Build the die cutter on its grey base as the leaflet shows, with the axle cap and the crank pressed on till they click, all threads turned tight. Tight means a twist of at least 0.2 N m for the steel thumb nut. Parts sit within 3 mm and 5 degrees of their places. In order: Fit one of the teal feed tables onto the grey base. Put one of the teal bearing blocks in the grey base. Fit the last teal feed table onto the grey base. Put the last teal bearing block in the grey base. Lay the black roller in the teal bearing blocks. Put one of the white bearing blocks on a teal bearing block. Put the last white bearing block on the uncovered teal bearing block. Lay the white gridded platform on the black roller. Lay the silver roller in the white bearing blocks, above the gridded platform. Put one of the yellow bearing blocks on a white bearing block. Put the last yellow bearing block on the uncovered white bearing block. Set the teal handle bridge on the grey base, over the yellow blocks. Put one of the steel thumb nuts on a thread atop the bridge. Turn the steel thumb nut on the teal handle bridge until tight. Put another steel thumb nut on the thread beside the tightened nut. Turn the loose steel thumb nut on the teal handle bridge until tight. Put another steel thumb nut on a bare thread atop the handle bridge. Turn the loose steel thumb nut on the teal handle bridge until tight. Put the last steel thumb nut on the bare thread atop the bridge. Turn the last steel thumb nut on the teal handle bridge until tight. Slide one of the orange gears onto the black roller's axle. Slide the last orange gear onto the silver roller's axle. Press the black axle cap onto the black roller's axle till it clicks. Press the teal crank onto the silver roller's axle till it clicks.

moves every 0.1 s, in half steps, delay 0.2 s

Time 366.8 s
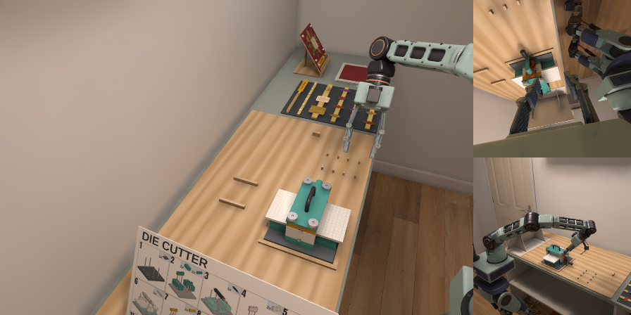C541 R585657436474579445590499457060e631585393

hold
hold
hold
hold
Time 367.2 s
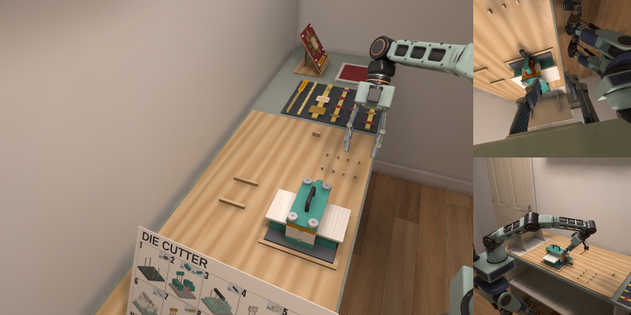C541 R585657436475579444590499457060e631585394

hold
hold
hold
hold
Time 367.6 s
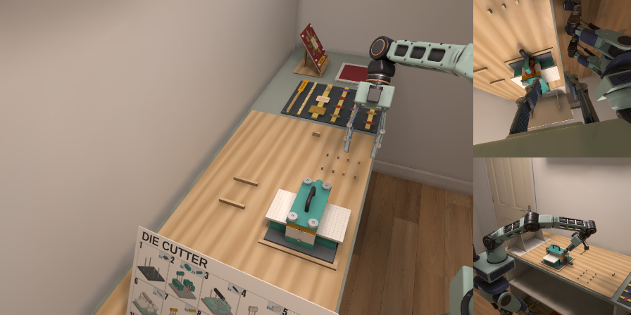C541 R585657436475579444590499457060e631585394

hold
hold
hold
hold
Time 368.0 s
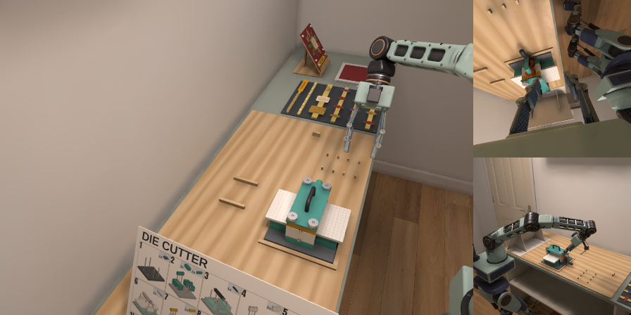C541 R585657436475579444590499457060e631585394

done
